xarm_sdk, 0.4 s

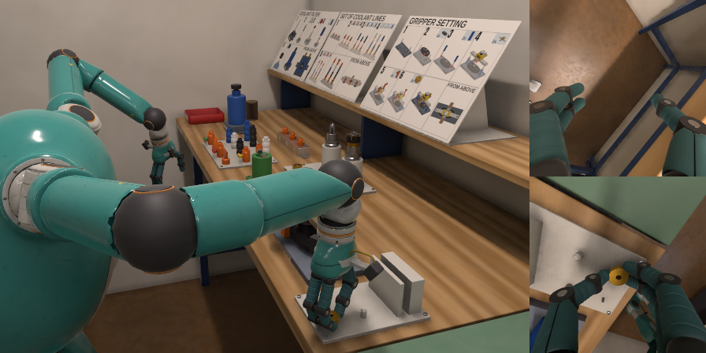R 477 -405 926, 0 0 -100, -87 -49 0, 18, tips 0 -19 144, 12 15 146, -12 17 146. L 325 533 856, 18 30 -94, 74 58 33, 94, tips 0 56 146, 12 -54 147, -12 -55 147. Base. Camera 178 -997 1417, 28 89 -35, 95 -30 -1
right.set_servo_cartesian([477.1, -404.6, 925.7, 180.0, 0.1, -60.8])
right.set_gripper_position(119)
right.move_thumb(0.0, -18.8, 144.2)
right.move_index(11.5, 14.8, 145.8)
right.move_middle(-11.5, 17.2, 146.0)
left.set_servo_cartesian([324.7, 532.5, 856.2, 160.7, -6.6, 130.5])
left.set_gripper_position(632)
left.move_thumb(0.0, 56.3, 145.6)
left.move_index(11.5, -54.4, 146.7)
left.move_middle(-11.5, -54.7, 146.6)
base.move(0.0, 0.0, 0.0)

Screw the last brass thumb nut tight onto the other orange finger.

right.set_servo_cartesian([476.8, -394.5, 958.7, 180.0, -0.1, -54.0])
right.set_gripper_position(18)
right.move_thumb(0.0, 3.7, 134.2)
right.move_index(11.5, -2.8, 138.8)
right.move_middle(-11.5, -1.8, 139.0)
left.set_servo_cartesian([324.4, 532.6, 856.0, 160.7, -6.6, 130.5])
left.set_gripper_position(635)
left.move_thumb(0.0, 56.6, 145.5)
left.move_index(11.5, -54.2, 146.6)
left.move_middle(-11.5, -55.4, 146.5)
base.move(0.2, 0.0, 0.0)
